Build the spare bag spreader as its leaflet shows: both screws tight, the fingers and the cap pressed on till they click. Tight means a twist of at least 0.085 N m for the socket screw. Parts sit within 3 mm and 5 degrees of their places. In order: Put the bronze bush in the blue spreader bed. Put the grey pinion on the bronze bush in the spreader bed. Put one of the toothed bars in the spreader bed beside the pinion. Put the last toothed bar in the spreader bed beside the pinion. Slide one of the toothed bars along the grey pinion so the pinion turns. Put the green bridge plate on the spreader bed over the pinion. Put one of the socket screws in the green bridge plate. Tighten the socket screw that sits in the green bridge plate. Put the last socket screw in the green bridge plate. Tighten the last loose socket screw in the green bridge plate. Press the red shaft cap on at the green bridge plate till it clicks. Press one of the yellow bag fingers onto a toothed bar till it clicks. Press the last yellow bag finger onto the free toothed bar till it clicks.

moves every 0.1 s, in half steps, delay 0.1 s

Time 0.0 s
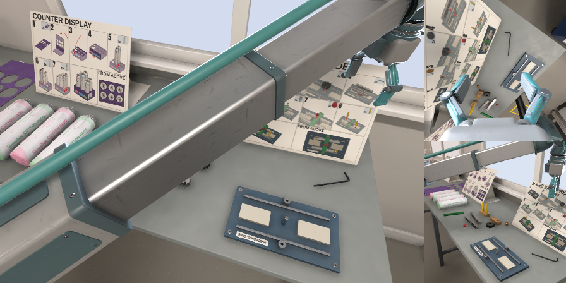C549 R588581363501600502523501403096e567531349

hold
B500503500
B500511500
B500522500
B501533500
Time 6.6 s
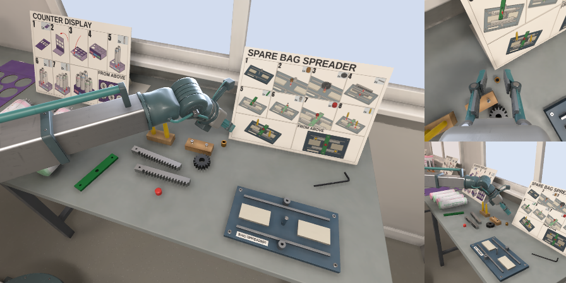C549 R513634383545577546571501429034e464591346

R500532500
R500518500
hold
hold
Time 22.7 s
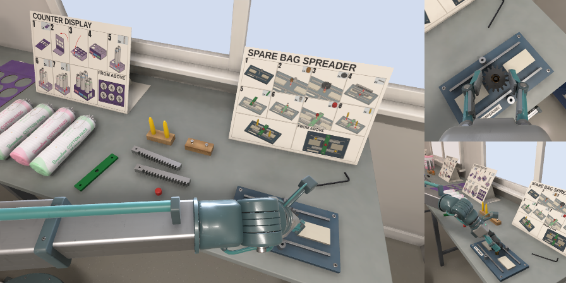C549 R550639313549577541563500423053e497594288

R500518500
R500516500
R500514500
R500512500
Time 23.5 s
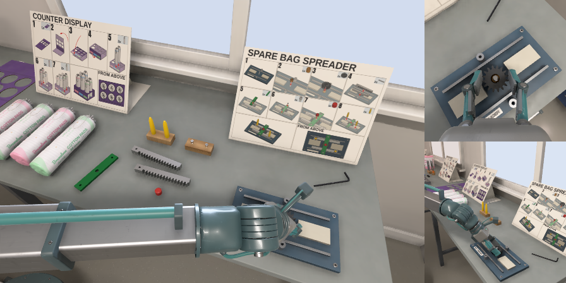C549 R550644313549577541563500423053e497599288

R500512500
R500508500
hold
hold
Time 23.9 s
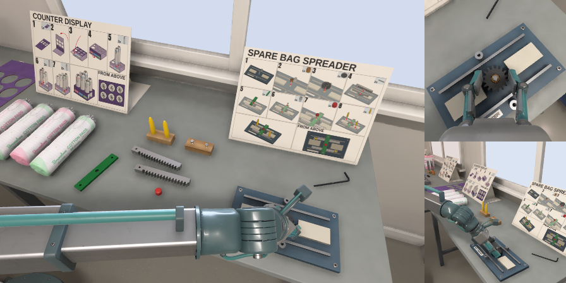C549 R550646313550577541563500423053e497600288

hold
hold
R500502500500500500515
R500502500500500500505
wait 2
R499490502
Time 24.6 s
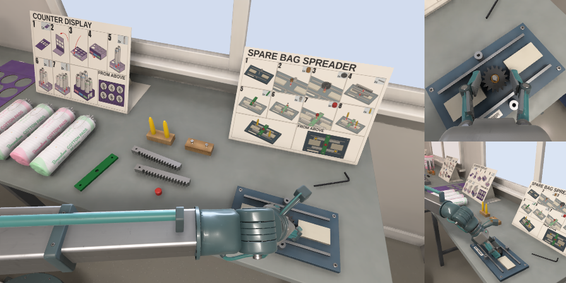C549 R550646313550577541563500423058e497600288

R499472502
R482452508499492502500
R452438519493476505500
R419442533489458509496
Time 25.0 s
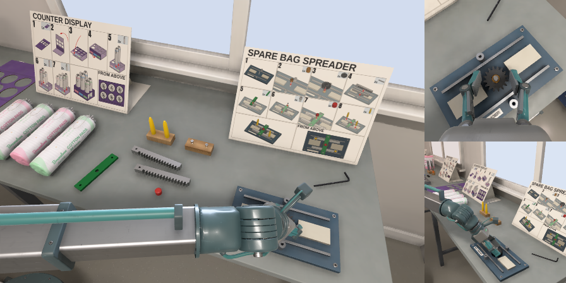C549 R549642314549577541565500424058e496595288

R391458544485444511500
R376474549483436514494
R368490553481432513500
R365496556480428512500
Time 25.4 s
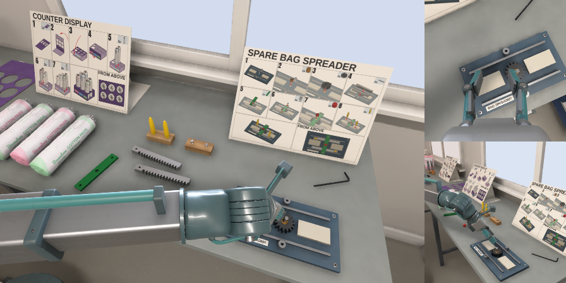C549 R532635321531583546584499445052e489587292

R367500557478426510500
R368500559475426508496
R370502560474426506500
R373502560473426504497
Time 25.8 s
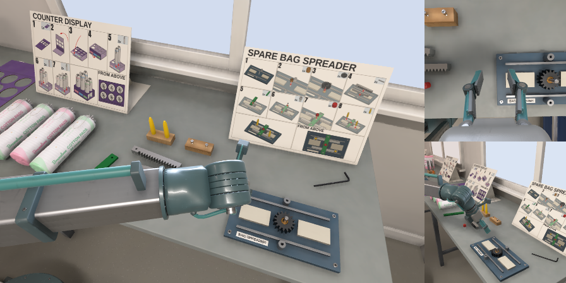C549 R512635330509590543598499482048e481584302

R377502561475426502500
R383500563476426498500
R387500564477426496500
R392500565477426493496
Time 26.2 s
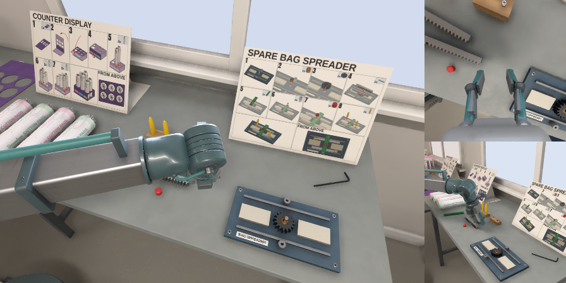C549 R493635339494595531598499522045e470581317

R398500568477426490500
R402500569478428489497
R406502570480428486500
R409504570482428484500
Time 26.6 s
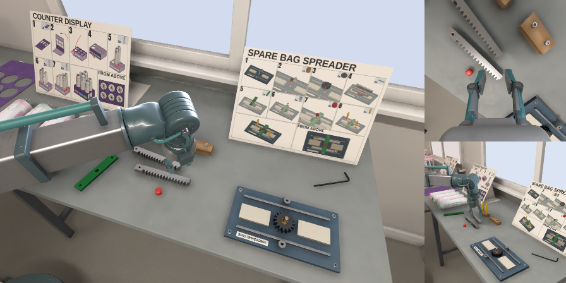C549 R476635350490598515581499559038e457580334

R411510571483426483500
R419520567486432483497
R431536557489442485500
R449542541492458488500
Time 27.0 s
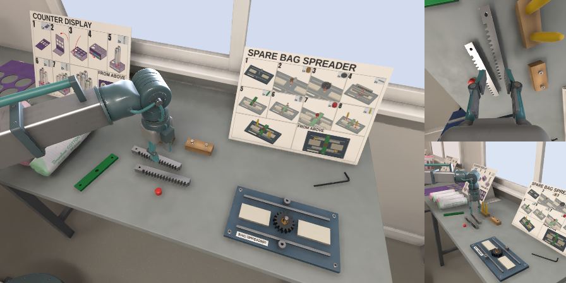C549 R463637361496600503553500585035e442582348

R471538525
R487528512
R496518505
hold
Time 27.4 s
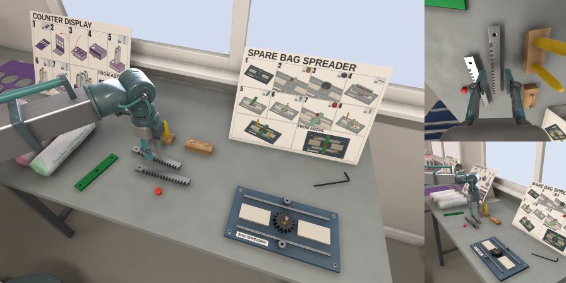C549 R458643365500600500540500592035e437586351

R500504500
hold
hold
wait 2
R500512500
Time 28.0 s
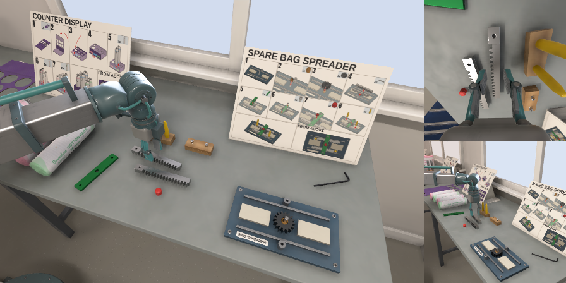C549 R458644365500600500540500592035e437587351

R500522500
R500528500
R500524500
R500518500
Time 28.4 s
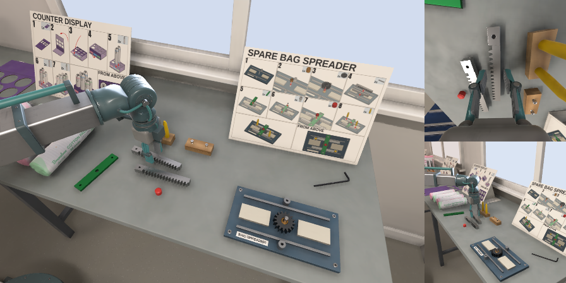C549 R458647366500600500540500592035e437589351

hold
R500506500
hold
R500502500500502500475
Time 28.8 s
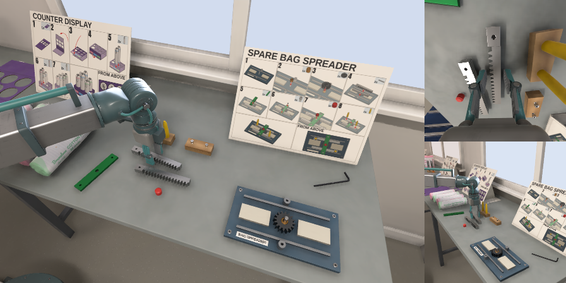C549 R458649365500600500540500592035e437591351

hold
hold
hold
hold
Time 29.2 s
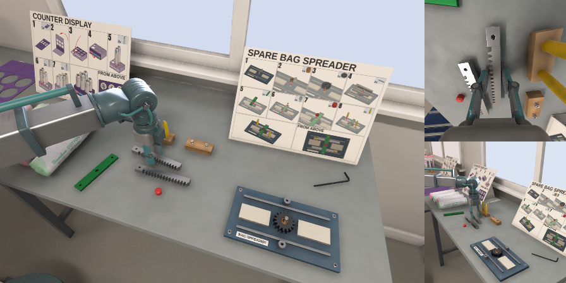C549 R458649366500600500541500591021e437591351

hold
hold
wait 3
R500478500500498500500
R504456498500494500500
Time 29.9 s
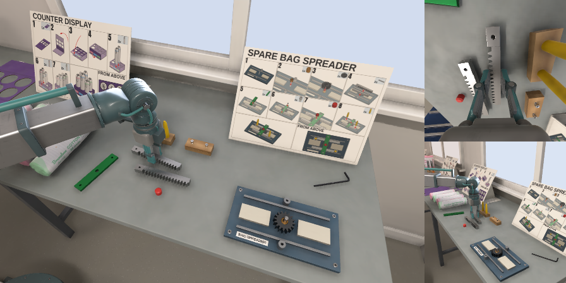C549 R458649366500600500541500591021e437591351

R519426484500478500500
R537406469500458500500
R560414448500432500500
R576434436500412500500
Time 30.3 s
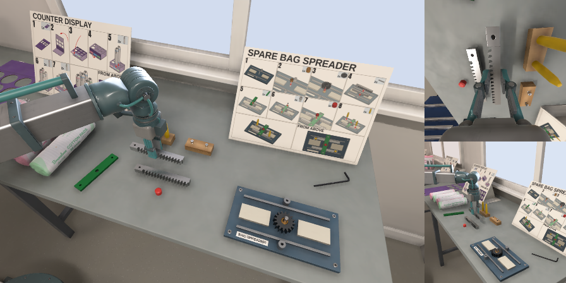C549 R462636362500600500523500597021e441580348

R588462425500400500500
R592480423500396500500
R596490422500394500500
R597496423500392500500
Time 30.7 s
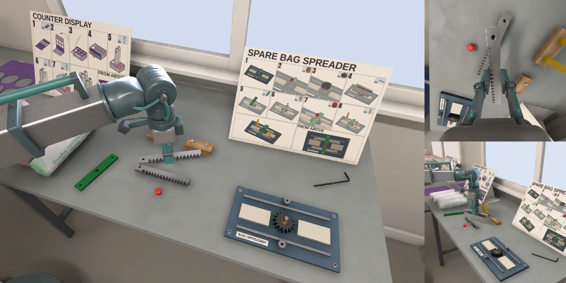C549 R476632350499600500468499595021e454576338

R600498423500392500500
R602498424500392497500
R606498425500392497500
R608496426500392497500
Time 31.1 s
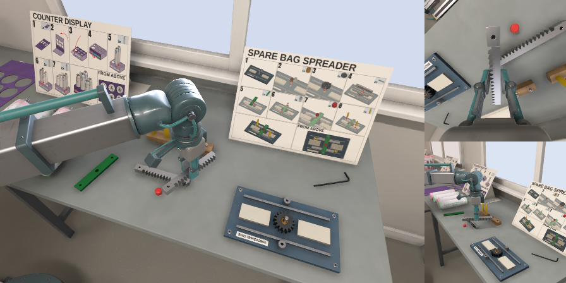C549 R492632338500600500421500561021e469576329

R612496427500392500500
R615496427500392500500
R619498428500392500500
R622498431498392499500
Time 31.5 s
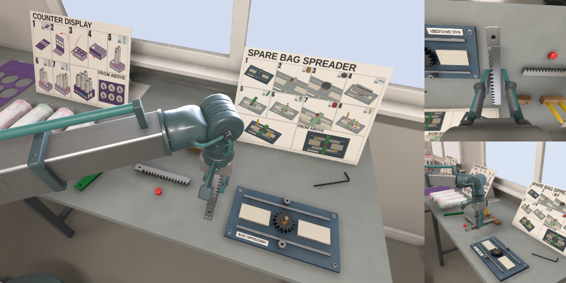C549 R510632326499600500400499507021e487576319

R627498432498392499500
R628496436500392500500
R631496436500394500500
R631498436500396500500
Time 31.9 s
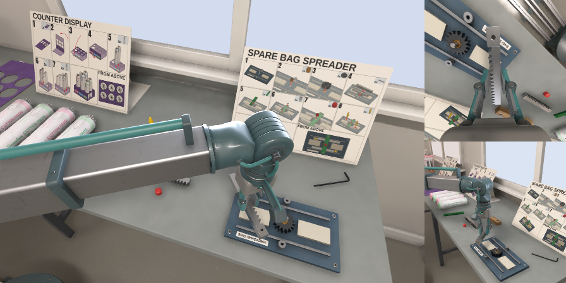C549 R530632316499600500413499451021e506576311

R631504439501396498500
R627510440501398498500
R612524449501410498500
R590536456498428499500
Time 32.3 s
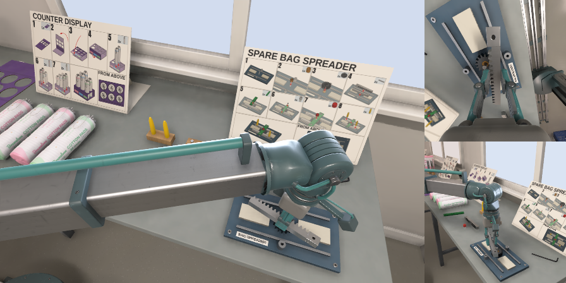C549 R550633306500600500452500412021e526577302

R559538471498452499500
R529534485
R511520493
R503510497
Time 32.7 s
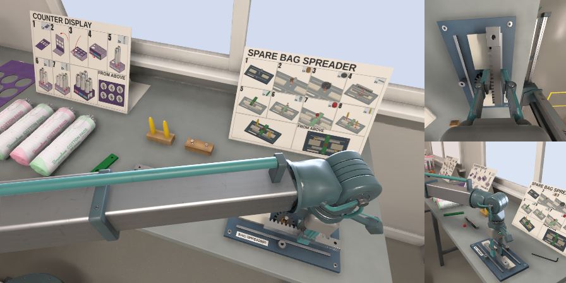C549 R558639303500600500471500404021e533583300

R501504498
hold
hold
hold
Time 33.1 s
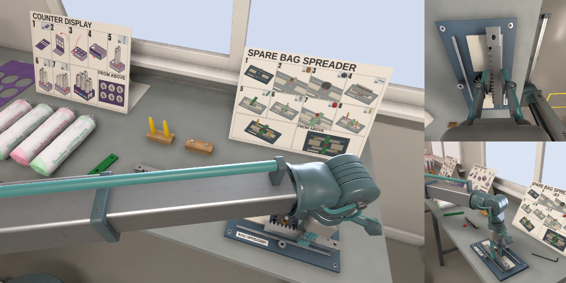C549 R558640303500600500471500404021e533583300

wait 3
R500500500
R500502500
R500504500
R500506500
R500508500
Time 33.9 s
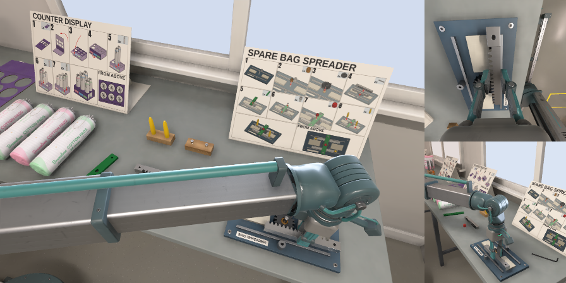C549 R558641303500600500471500404021e533584300

R500512500
R499512502
R499508502
R499506502
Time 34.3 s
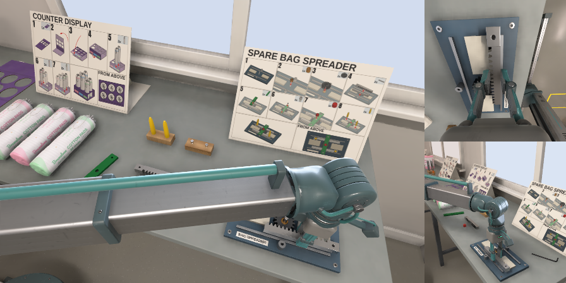C549 R558643303500600500471500404021e533586300

R498504499
R498506499
R500508500
R500510500
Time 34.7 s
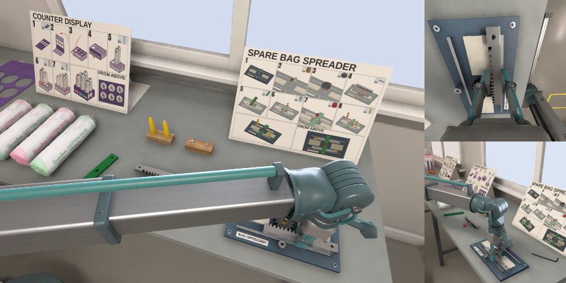C549 R558645303500600500471500404021e533588300

R500506500
hold
R500500500
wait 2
R500502500501500498514
R500502500501500498505
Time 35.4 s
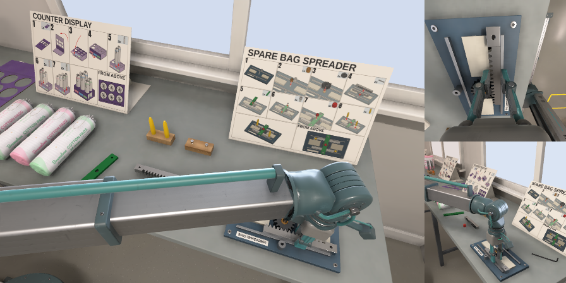C549 R558646303500600500471500404021e533588300

hold
hold
R500490500
R499468502
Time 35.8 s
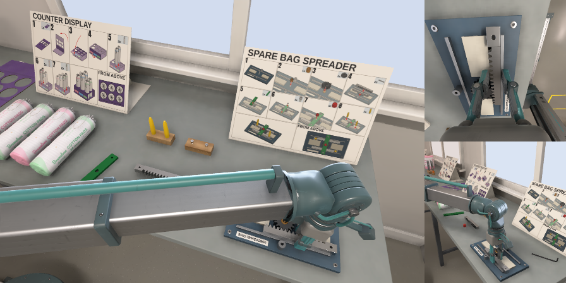C549 R558646303501600500471500404026e533588299

R482444508498500496500
R456424520497500492500
R425426536495500485500
R400440549493500481500
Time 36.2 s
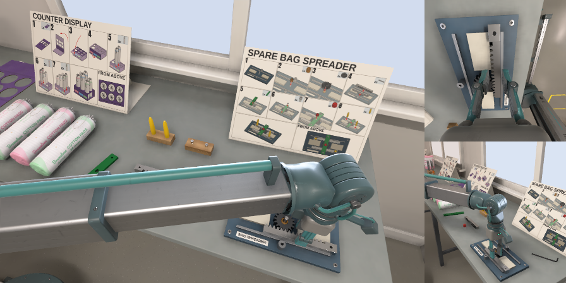C549 R554638304503600499471500404026e526580302

R383462557493500478503
R376482562492500475500
R372492564492500475504
R369496564492500475500
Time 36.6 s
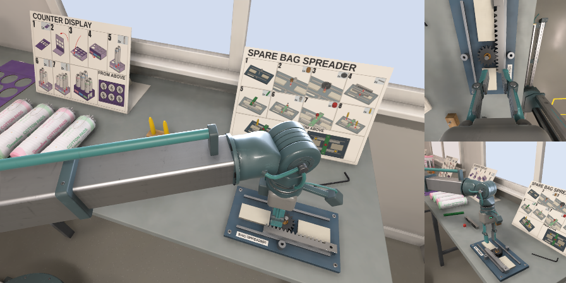C549 R537631313515599495471500404029e500576312

R369498564492500475500
R369498564494500474500
R369500564494500474500
R369500564494500474500
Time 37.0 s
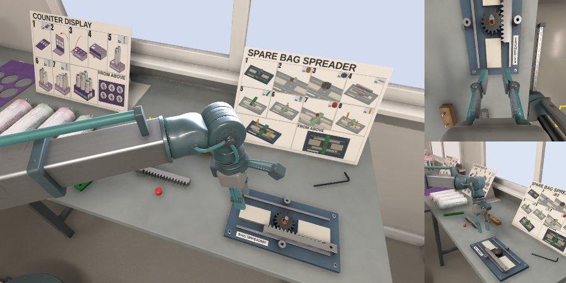C549 R516631324529595491471500404030e472578322

R369500564492500475503
R369498564492500475500
R369500564492500475504
R369500564492500475500
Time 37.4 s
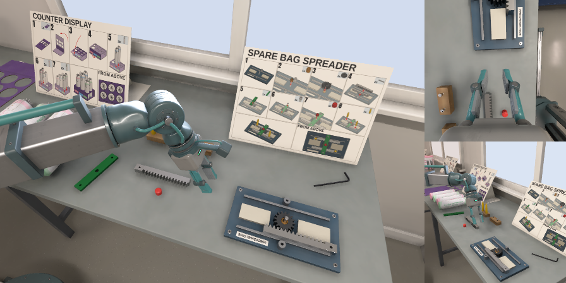C549 R496631334542590487471500404034e446581332

R372506564492500475500
R373516562492500475500
R387534556494500476500
R407554544496500480500
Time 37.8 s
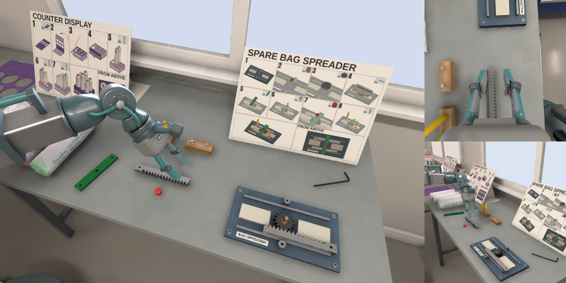C549 R475632344554582483471500404034e421586341

R437560530498500487500
R464552517498500493500
R485536508
R495522503
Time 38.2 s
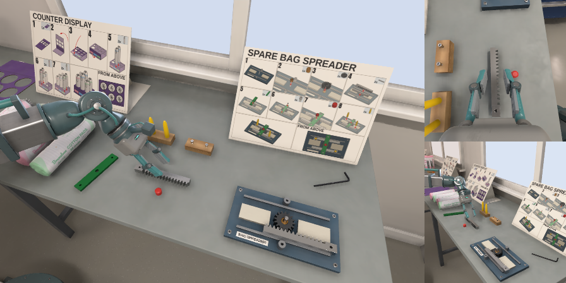C549 R465641349560578481470500404034e411595344

R499512502
hold
hold
hold
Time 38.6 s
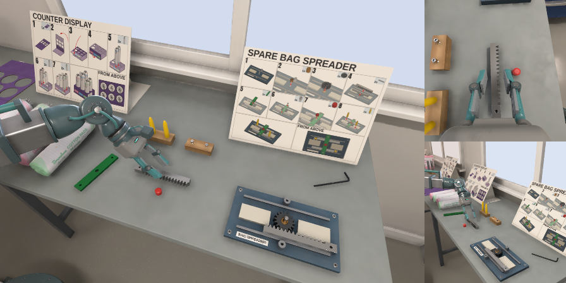C549 R465643349560578481471500404034e411596344

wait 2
R500512500
R500522500
R500526500
R500524500
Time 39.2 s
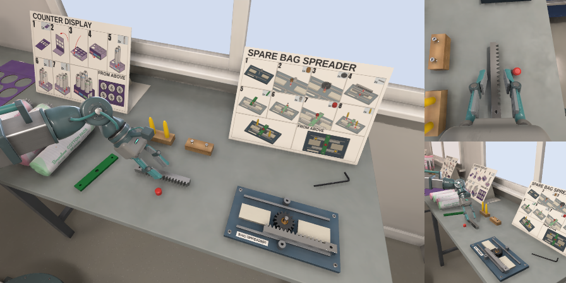C549 R465645349560578481471500404034e411598344

R499516502
R499512502
hold
hold
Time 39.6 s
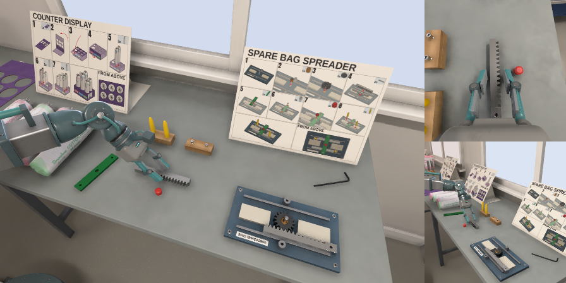C549 R465647350560578481471500404034e411600345

hold
R502500501500500500476
hold
hold
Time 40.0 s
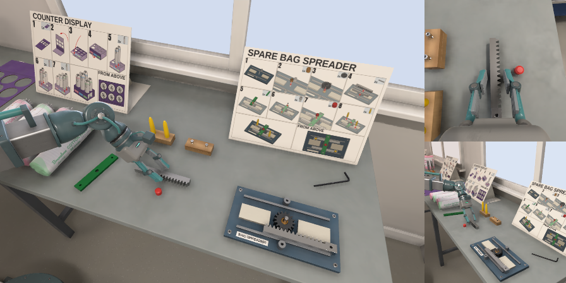C549 R465648350560578481471500404027e411600345

R500500500
hold
hold
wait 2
R501480498
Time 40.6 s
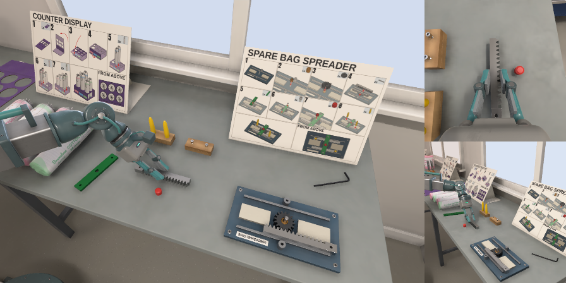C549 R465648350560578481471500404021e411600345

R505458497
R526426491
R548408483
R582414472
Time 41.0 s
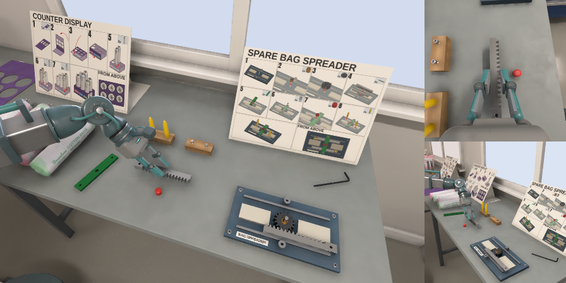C549 R468639349560578482471500404021e414593344

R606434465
R624460459
R634478457
R638490455
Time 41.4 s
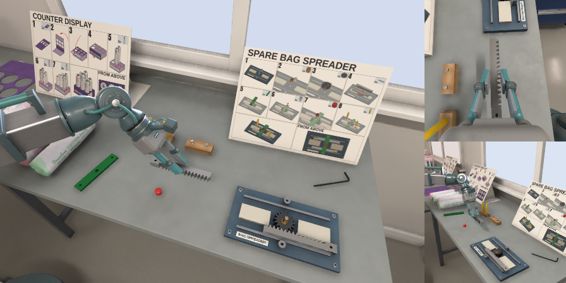C549 R486631343560578482471500404021e431586340

R640494454
R637496454
R637496454
R638496455
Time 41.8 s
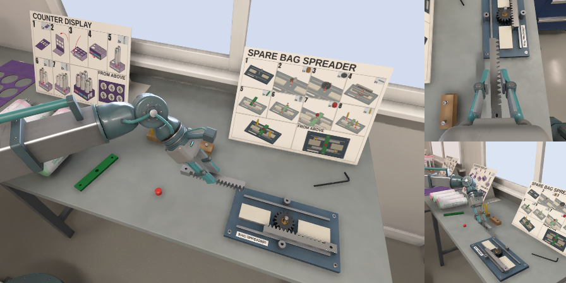C549 R508631335560578481471500404021e451586335

R638498455
R638504455
R634510454
R618524461
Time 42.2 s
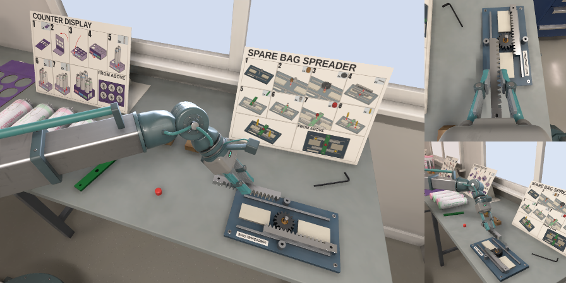C549 R530631328560578481471500404021e472587330

R595536468
R559538480
R530534489
R510522495
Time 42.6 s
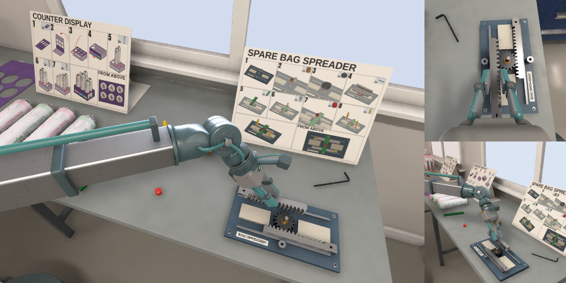C549 R542637324560578481471500404021e484592327

R501512498
hold
hold
hold
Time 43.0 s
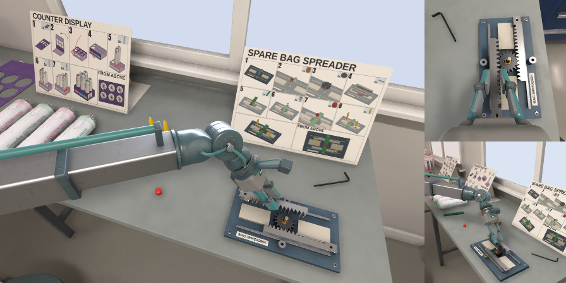C549 R542639324560578481471500404021e484594326

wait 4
R500500500
R500502500
R500504500
R499506502
R497510500
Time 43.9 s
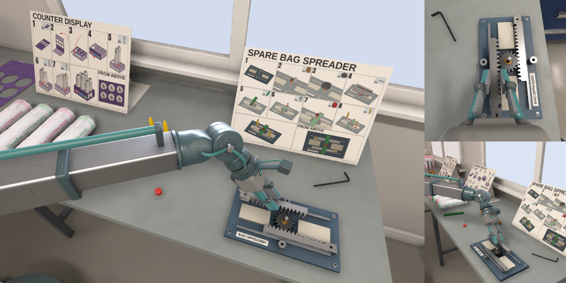C549 R542640324560578481471500404021e484594327

R497512500
R498512499
R498510499
R500508500
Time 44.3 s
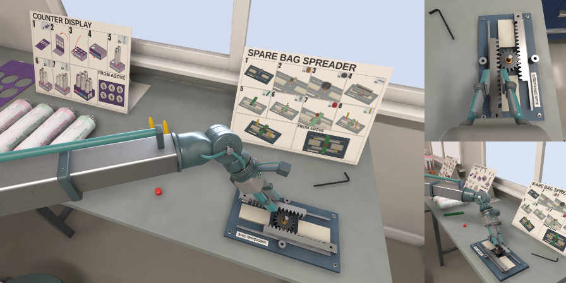C549 R542642324560578481471500404021e484596326

R500506500
R500506500
R500508500
R500510500
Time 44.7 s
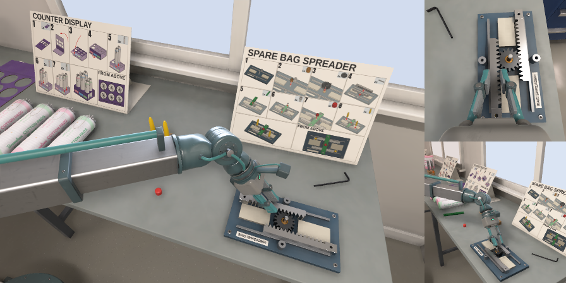C549 R542644324560578481471500404021e484598326

R499508502500500500500
hold
hold
R500502500502500501514
R500502500502500501506
